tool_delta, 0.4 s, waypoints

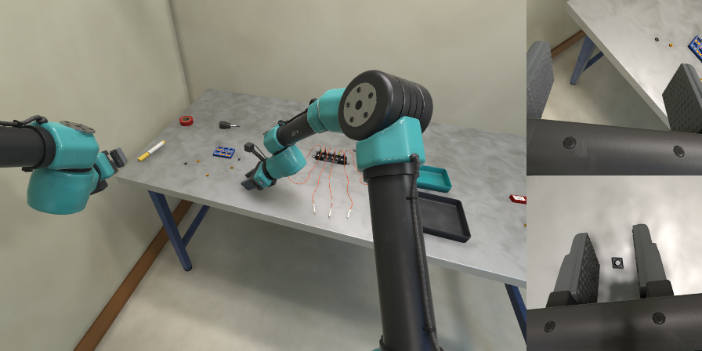R -50 633 632, -68 69 23, 31 -1 95, 31. L -395 409 466, -25 47 85, 91 -18 37, 94. Camera 655, 0 69 72, 100 0 0

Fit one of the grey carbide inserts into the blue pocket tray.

R500500500500500500494
